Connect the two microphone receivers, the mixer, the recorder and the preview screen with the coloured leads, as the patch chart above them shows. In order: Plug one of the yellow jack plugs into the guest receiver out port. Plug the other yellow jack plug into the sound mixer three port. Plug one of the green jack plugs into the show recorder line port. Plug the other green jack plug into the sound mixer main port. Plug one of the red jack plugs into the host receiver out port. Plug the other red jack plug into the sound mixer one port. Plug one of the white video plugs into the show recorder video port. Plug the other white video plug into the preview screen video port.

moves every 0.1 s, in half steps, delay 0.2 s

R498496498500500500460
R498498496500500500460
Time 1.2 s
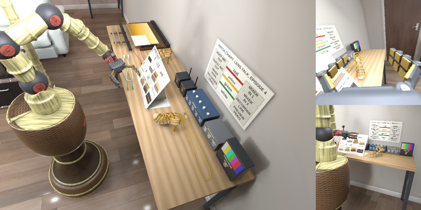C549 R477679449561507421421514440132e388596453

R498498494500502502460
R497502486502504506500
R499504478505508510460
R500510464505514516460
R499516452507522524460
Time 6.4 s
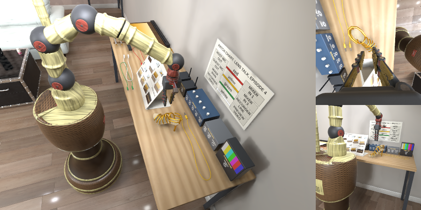C549 R537691422500600500403500477026e440583426

B537509500
B534508500
B531507500
B527506500
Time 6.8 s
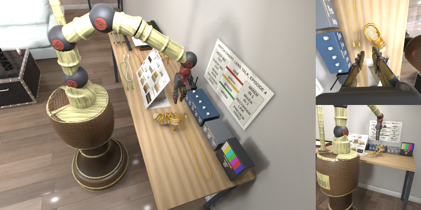C549 R553691428500600500403500477026e456583432

B522506500
B517504500
B512503500
B507502500
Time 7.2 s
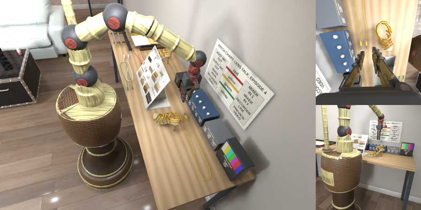C549 R564691431500600500403500477026e467583435

hold
hold
hold
R500500498
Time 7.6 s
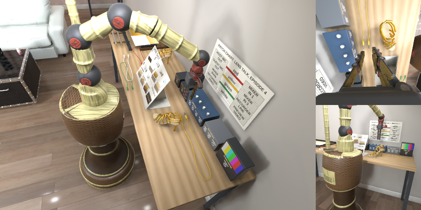C549 R567691432500600500403500477026e470583437

R500508500e512516499
R498520500e510528499
R496534500e508540500
R496542498e510546499
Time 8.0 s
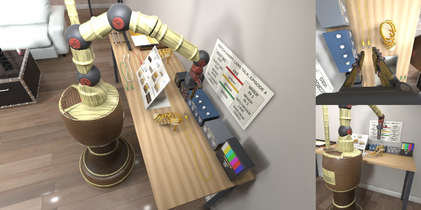C549 R567692432500600500403500477026e470583437

R498548498e512550499
R498548498e512550499
R498542498e510548499
R498538498e508546500
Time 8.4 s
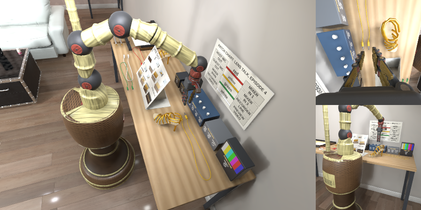C549 R567701432500600500403500477026e471592437

R498536500e508544500
R498534500e508544500
R498536500e508544500
R498536498e508544500
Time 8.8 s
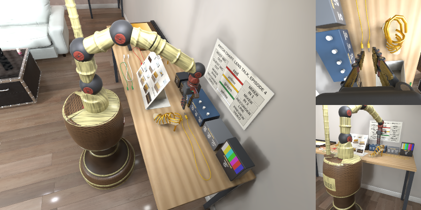C549 R567711432500600500403500477026e471603437

R498538498e510544499
R498534498e508542500
R498536500e508542500
R498534500e508542500
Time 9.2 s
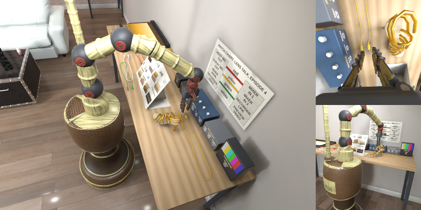C549 R567719432500600500403500477026e471611437

R498532498e508542500
R498532498e508542500
R498532498e508540500
R498532500e508538500
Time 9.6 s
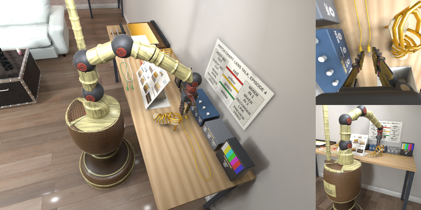C549 R567726432500600500403500477026e471617437

R498524500e506536500
R498512500e504528500
hold
hold
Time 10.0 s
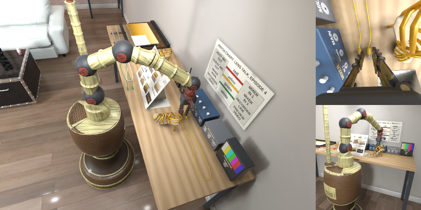C549 R567733432500600500403500477026e471624437

hold
hold
R498500498
R498508494
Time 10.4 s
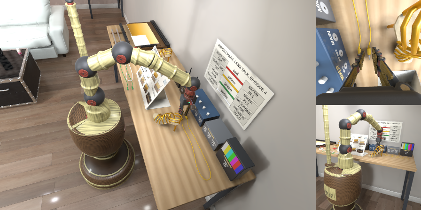C549 R567733432500600500403500477026e470625437

R498518492
R497528490
R498532492
R496532494
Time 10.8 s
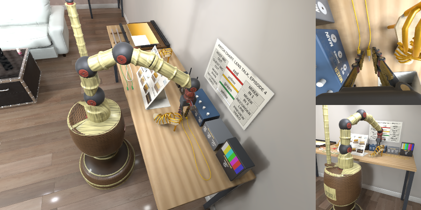C549 R567736432500600500403500477026e471626436

R496528498
R498520498
R498512498
hold
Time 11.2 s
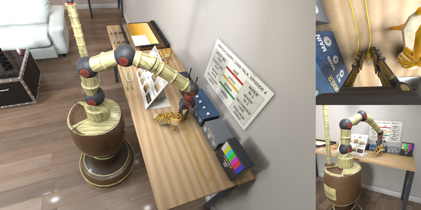C549 R567742431500600500403500477026e473628436

hold
hold
R498500500500500500474
hold
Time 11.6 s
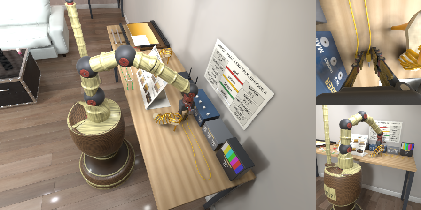C549 R567744431500600500403500477026e474629436

hold
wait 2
R496498498
hold
hold
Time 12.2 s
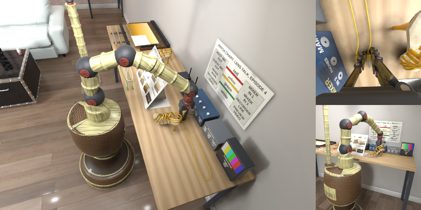C549 R567744431500600500403500477014e473629436

hold
hold
hold
R498494500
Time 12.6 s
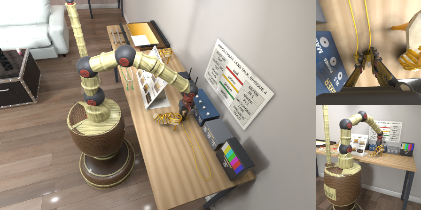C549 R567744431500600500403500477013e474629436

R498490502
R496484508
R495476514500502500500
R491468526500504500500
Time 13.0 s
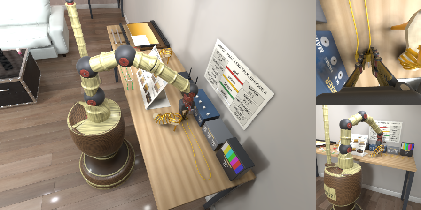C549 R567743431500600500403500477013e473628436

R488462541500506500500
R483462563500510502500
R480464581500514502500
R475474597500518502500
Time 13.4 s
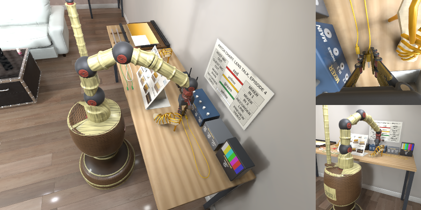C549 R565737438500600500402500480013e470626438

R472482608500522500500
R468490614502528500500
R468496618502532500500
R470500616502536502500
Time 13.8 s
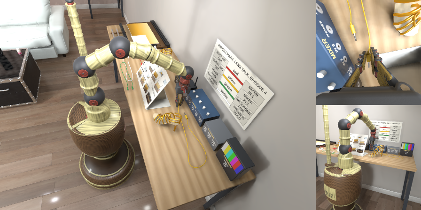C549 R561733459500600499400500495013e466623445

R472502612502542502500e504510538
R472504608502548500500e504514538
R473506604502550500500e506514538
R475502597502554500500e510512540
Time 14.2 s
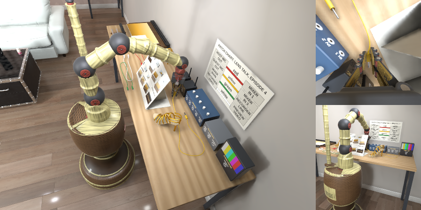C549 R555733483500600499403500523013e464623452

R479504589502558500500e514512537
R480504579500562500500e514512535
R484504567500562500500e514514531
R487500553502560500500e511512525
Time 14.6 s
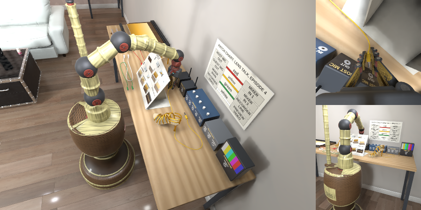C549 R551735504500600499419500559013e464625460

R488500541502556500500e511510519
R492498530502548500500e509508516
R493498520500538500500e509508514
R495498512500528500500e509508510
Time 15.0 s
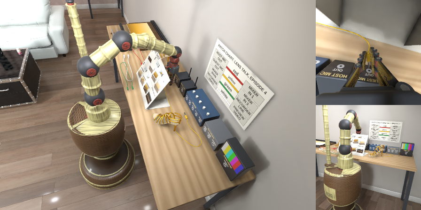C549 R548736515500600499450500587013e465626465

R496498506500518500500e508506508
R496498502502510500500
R498496502
R498496500500502500500
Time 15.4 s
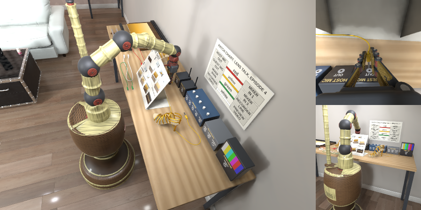C549 R548736518499600500467500594013e466627467

R498496498
hold
hold
hold
hold
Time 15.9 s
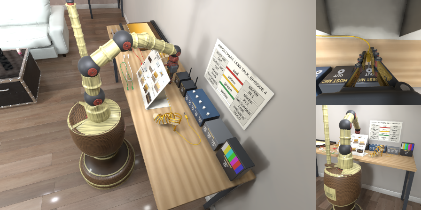C549 R548736518499600500468500595013e466627467

R500496496
hold
hold
hold
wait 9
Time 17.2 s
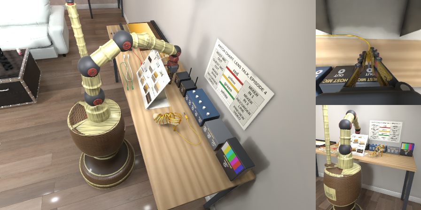C549 R548736518499600500468500595013e466627467

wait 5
R500496500
R502496502
R504496502500498498500
R506496504
R506496504
R506496502
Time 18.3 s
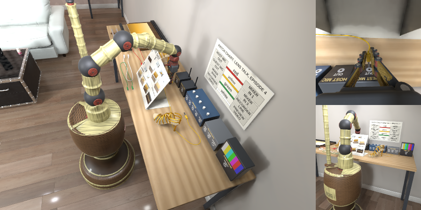C549 R549736518500600500467501594013e466627468

R506496500
R506496500
R504496502
R506496502
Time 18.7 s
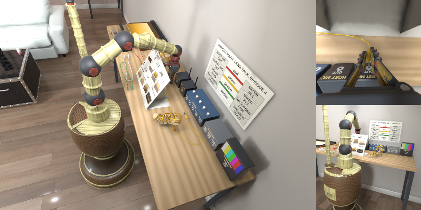C549 R551736519500600500467500594013e467628468

R508496502
R510496501
R508496502
R508496502
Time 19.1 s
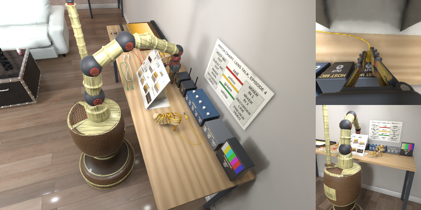C549 R553736520500600499467501595013e469629469

R510496503
R514496503
R514498503
R512496503
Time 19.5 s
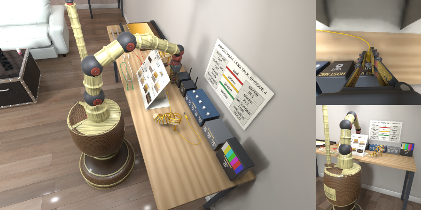C549 R554736520500600499467501595013e471630470

R516496503
R518496505
R520496505
R518494505
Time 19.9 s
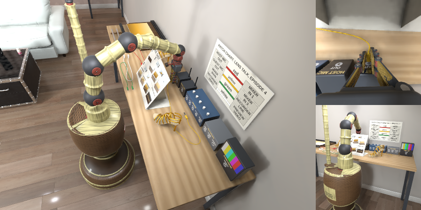C549 R556736521499600499467501594013e473631471

R514494503
R512494503502500496500
R508494502
R504494500
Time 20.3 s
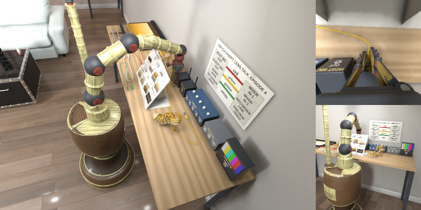C549 R558736521499600499467501594013e474632472

R500494498
R496494498
R494494496
hold
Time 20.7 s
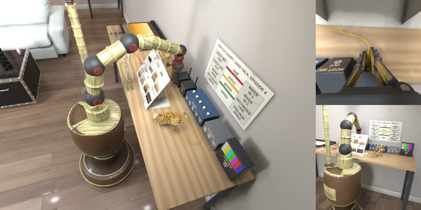C549 R558736521499600499467501594013e474631471

hold
R496494496
hold
hold
hold
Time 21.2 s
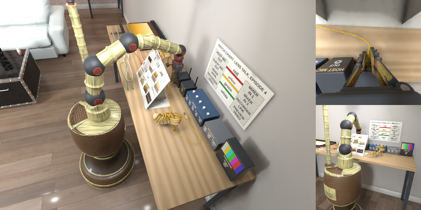C549 R558736521500600500467501594013e473631471

R496494498500500500513
hold
hold
hold
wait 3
